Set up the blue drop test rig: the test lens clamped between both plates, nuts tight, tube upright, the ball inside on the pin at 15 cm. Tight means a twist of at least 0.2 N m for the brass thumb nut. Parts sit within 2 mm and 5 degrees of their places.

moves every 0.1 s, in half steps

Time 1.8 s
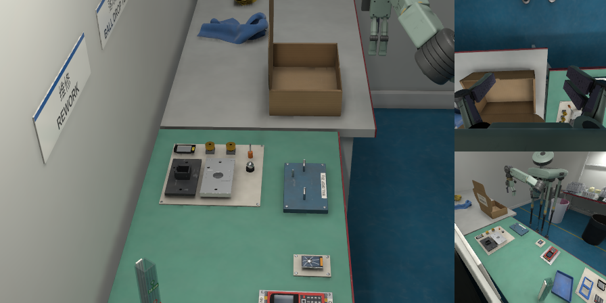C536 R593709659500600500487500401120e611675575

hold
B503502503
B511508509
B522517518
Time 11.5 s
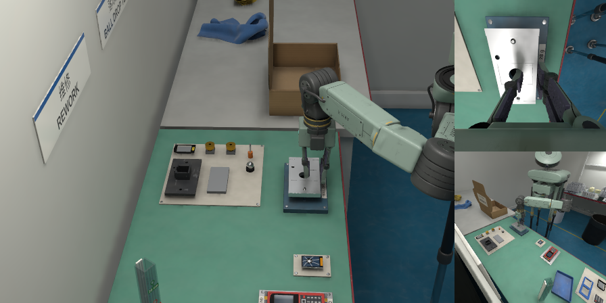C536 R544752575500600500600500492024e594693499

R500506500
R500508500
R500508500
R500508500
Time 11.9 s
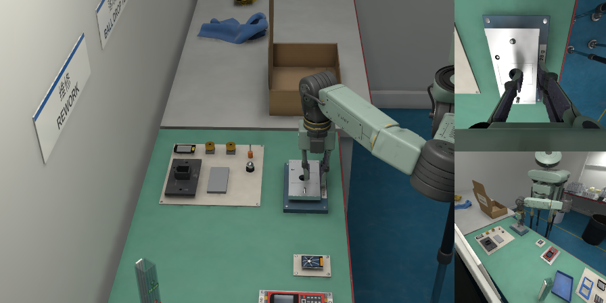C536 R544754575500600500600500492024e593694499

R500510500
R500510500
R500510500
R500506500
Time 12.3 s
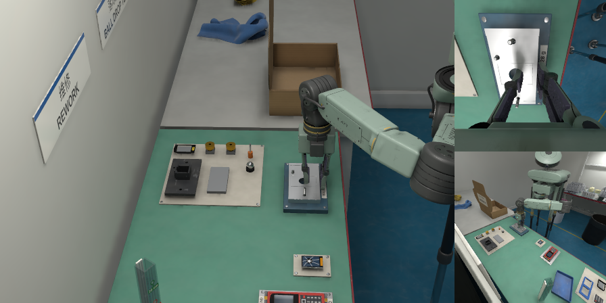C536 R544756575500600500600500492024e593695499

R500502500
hold
hold
R502500499500498500510
R502500499500498500508
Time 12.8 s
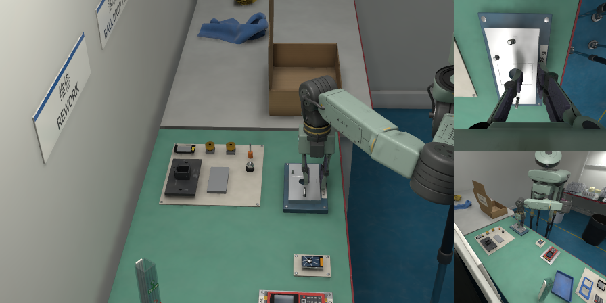C536 R545756575500600500600500493027e593695498

R500500500
hold
hold
hold
R500486500
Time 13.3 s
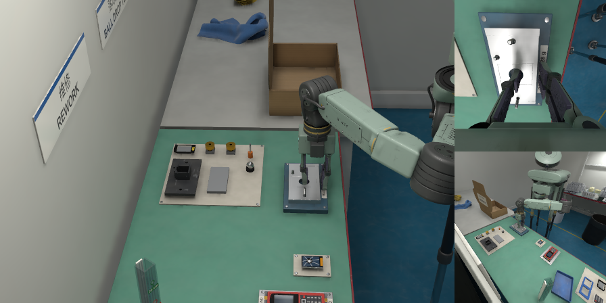C536 R545756575500600500600500493032e593695498

R500466500
R495442503
R484430509500502500535
R456450525
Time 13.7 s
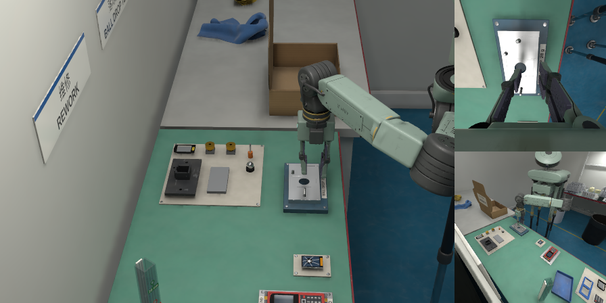C536 R543745576500600500600500492033e593690500

R426474541
R401494552
R388500558
R384504560
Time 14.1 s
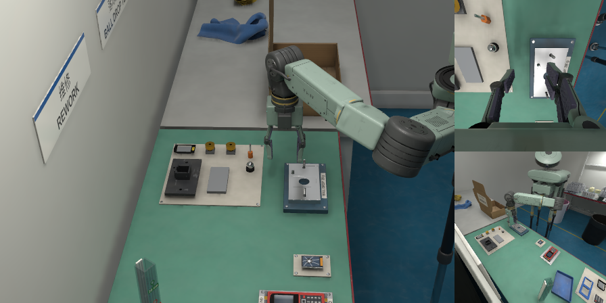C536 R523742586501600500600499492063e574687512

R387504561
R385504562
R384504563
R384506560500502504500
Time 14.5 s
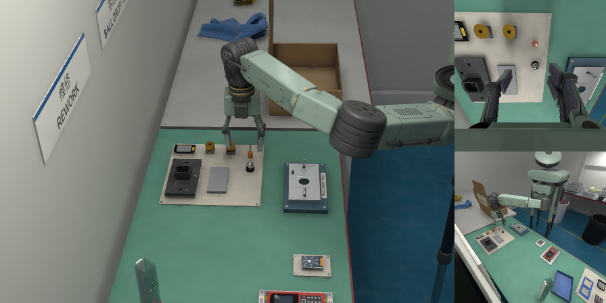C536 R499743599501600500600499492067e556689530

R384504560
R386504559
R390506557
R406506550
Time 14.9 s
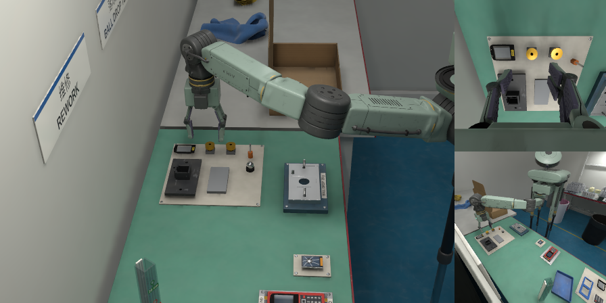C536 R475743612501600500600499491067e543693555

R427504538
R450502525
R469502514499502503500
R483502506
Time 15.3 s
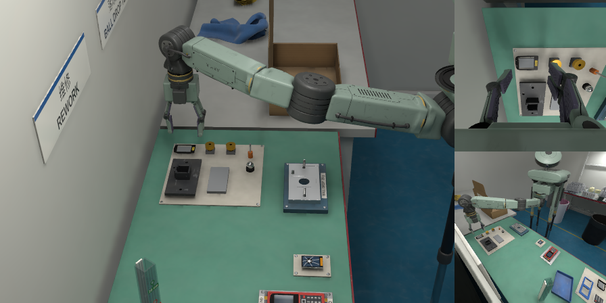C536 R463744618501600500600499490067e539696572

hold
hold
hold
hold
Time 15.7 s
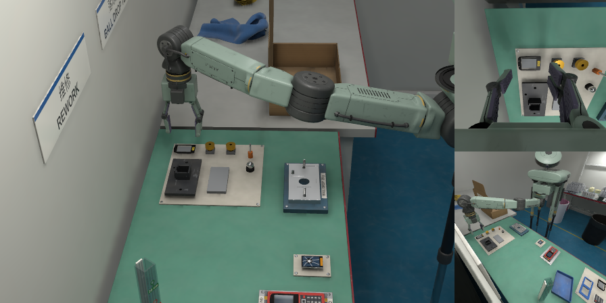C536 R462744618500600500600500490067e539696573

hold
hold
R498518501500498500500
R496536500500496500500
R496554500
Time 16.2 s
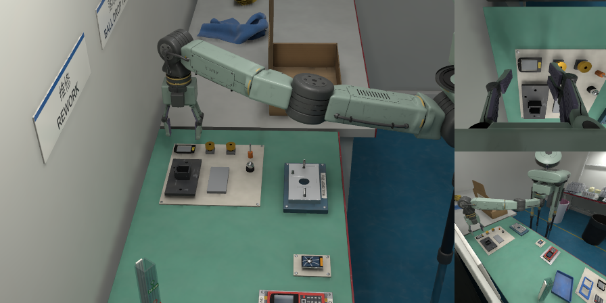C536 R462746619500600500600500491067e539698573

R497558499
R500548500
R500530500
R500512500
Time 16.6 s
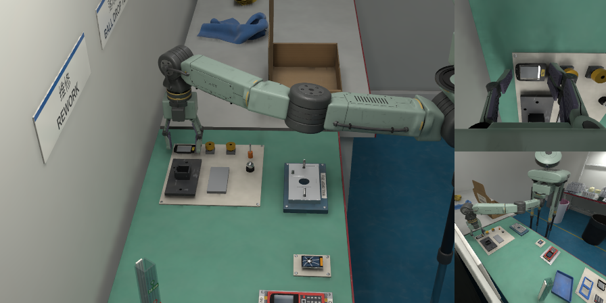C536 R461757619500600500600500492068e538703571

R500504500
hold
R500500500500500500486
hold
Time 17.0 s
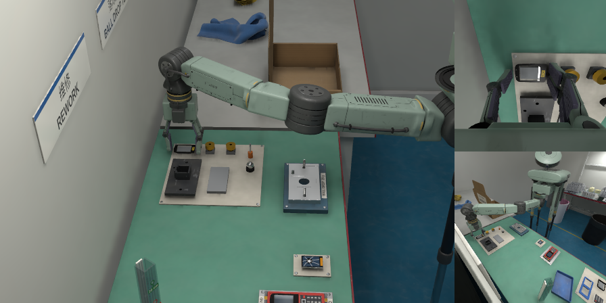C536 R461758618500600500600500492064e538703571

hold
hold
hold
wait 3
R500484500
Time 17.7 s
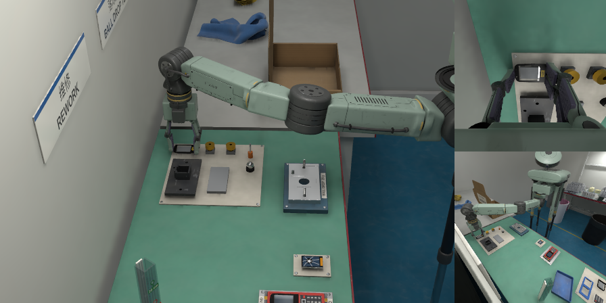C536 R461758619500600500600500492056e538703571

R502464499
R509438496
R519428489
R548442471
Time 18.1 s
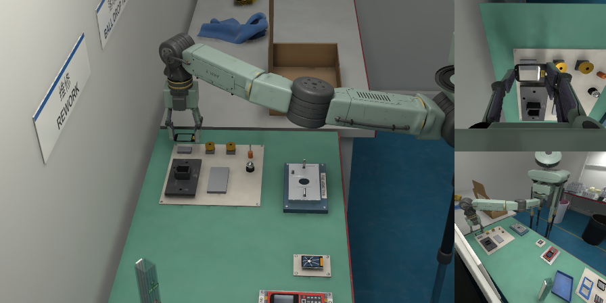C536 R463747617500600500600500492056e539697569

R578472455
R600492440
R612498437
R619502434
